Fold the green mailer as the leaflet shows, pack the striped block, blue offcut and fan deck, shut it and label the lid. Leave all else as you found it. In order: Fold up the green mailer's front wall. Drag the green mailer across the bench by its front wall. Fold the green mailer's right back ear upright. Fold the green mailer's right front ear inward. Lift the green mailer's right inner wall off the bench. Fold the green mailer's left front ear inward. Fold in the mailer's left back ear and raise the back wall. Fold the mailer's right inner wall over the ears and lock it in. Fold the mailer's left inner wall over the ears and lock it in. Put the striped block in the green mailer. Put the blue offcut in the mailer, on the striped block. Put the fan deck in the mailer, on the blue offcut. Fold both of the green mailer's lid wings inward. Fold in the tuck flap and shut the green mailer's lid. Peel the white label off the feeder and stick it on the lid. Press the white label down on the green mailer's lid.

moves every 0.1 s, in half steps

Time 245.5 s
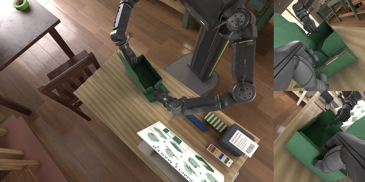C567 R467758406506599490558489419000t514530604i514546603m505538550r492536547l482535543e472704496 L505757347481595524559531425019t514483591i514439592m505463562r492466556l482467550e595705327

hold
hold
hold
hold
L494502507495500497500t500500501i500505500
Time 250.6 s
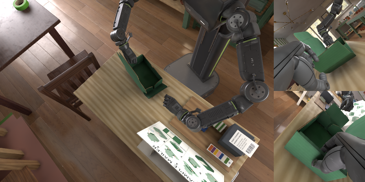C567 R467758406505599491558489419000t514530604i514546603m505538550r492536547l482535543e472703496 L516746333460579546551561440017t514482591i514440591m506464562r492466555l482467550e606701326

hold
L499500504
hold
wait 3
Lt500502503i499497505
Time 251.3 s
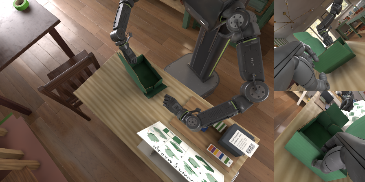C567 R467758406505599491558489419000t514530604i514546603m505538550r492536547l482535543e472703496 L516746333460579546551561440017t514482591i514440591m506464562r492466555l482467550e606701326

Lt500509510i498488511
Lt501520513i499478512
Lt500523509i500479507
Lt500519503i501485501
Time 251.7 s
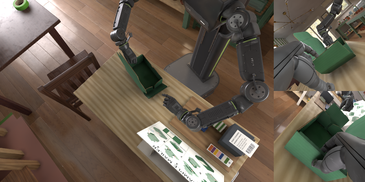C567 R467758406505599491558489419000t514530604i514546603m505538550r492536547l482535543e472703496 L516746333460579546551561440052t514503604i512415605m506464562r492466555l482467550e606701326

Lt499510500
Lt499504499
hold
L498502501t499494501i500502501
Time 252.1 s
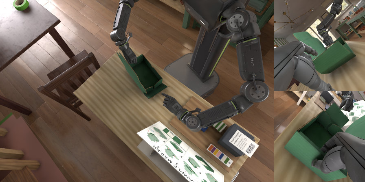C567 R467758406505599491558489419000t514530604i514546603m505538550r492536547l482535543e472703496 L516746333460579546551561440060t513510603i513411604m506464562r492466555l482467550e606701326

L492518506505504503500t500488501i500508501
L488534513511506507500t500485501i500511502e471544517
L484544521512508509500t500488500i500511500
L481544524512506507500t500490500i500512500
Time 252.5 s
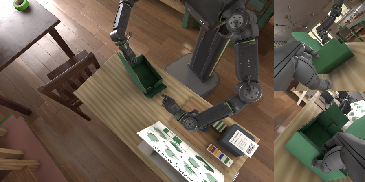C567 R467758406505599491558489419000t514530604i514546603m505538550r492536547l482535543e472703496 L514751336458575552547567442037t513494605i513424605m506464562r492466555l482467550e602706328

L480536528511506507500i500510500
L480528530509504506500t500488499i500508500
L479520532507502506500t500499500i500501500
L477512533t500494499i500508499
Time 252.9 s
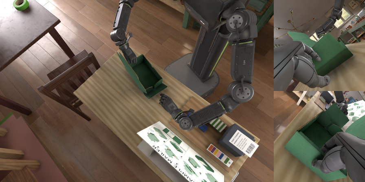C567 R467758406505599491558489419000t514530604i514546603m505538550r492536547l482535543e472703496 L510756341457570557543571445025t513486604i513432605m506464562r492466555l482467550e597712331

L476494535t500504500i500499500
L475478539502500501500i500499500
L475470541e505506503
L472470544i500498500e502510507
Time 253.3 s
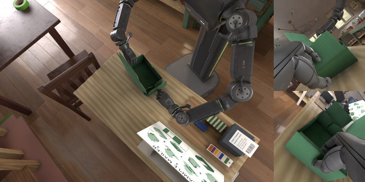C567 R467758406505599491558489419000t514530604i514546603m505538550r492536547l482535543e472703496 L506753347457569557543572445027t513488604i513433605m506464562r492466555l482467550e597714332

L469476548e497516510
L469480548i500498500e493518512
L467490547500502500500
L463496546500504500500
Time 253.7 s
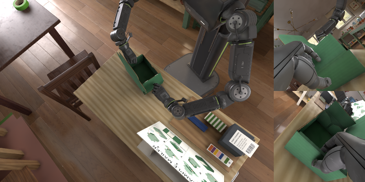C567 R467758406505599491558489419000t514530604i514546603m505538550r492536547l482535543e472703496 L501750355457569558543572445028t513489604i513433605m506464562r492466555l482467550e596716334

L463498544498504499500
L467498545496506499500
L476498537491508494500
L482500528486510490500
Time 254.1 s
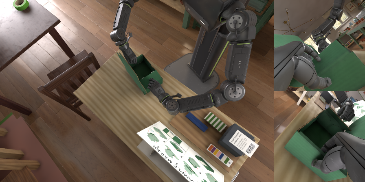C567 R467758406505599491558489419000t514530604i514546603m505538550r492536547l482535543e472703496 L496749362461572557542570441028t513489604i513432605m506464562r492466555l482467550e591718335

L489502518482510489500
L495508511484510490500
L498508506489508493500
hold
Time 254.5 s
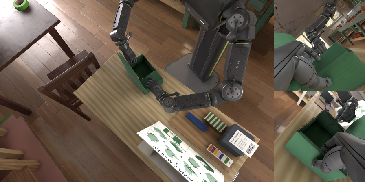C567 R467758406505599491558489419000t514530604i514546603m505538550r492536547l482535543e472703496 L495750364468578553542562434029t513489604i512431605m506464562r492466555l482467550e588716334

hold
hold
L499504504500502500500t500497500i500503500
L499508504502504501500t500495500i500505500
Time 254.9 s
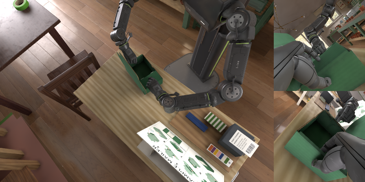C567 R467758406505599491558489419000t514530604i514546603m505539550r492536547l482535543e472703496 L495751364468578553541562433028t513488604i512431605m506464562r492466555l482467550e587716334

L501512504t500495500
L501514504502504501500t500501500i501505500
L501514504t500500501i501501500
L499514504501502502500t501492499i502508499r500500499
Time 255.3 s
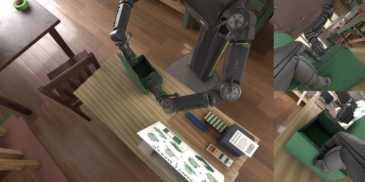C567 R467758406505599491558489419000t514530604i514546603m505538550r492536547l482535543e472703496 L495753364469578555539563433027t512488605i512432605m506464562r492466555l482467550e586717335

L499512502i501508500m500500498r500500498l500500498
L499512502
L499510502502500501500m500500498r500500498
L499510502m500500498r500499498l500500499
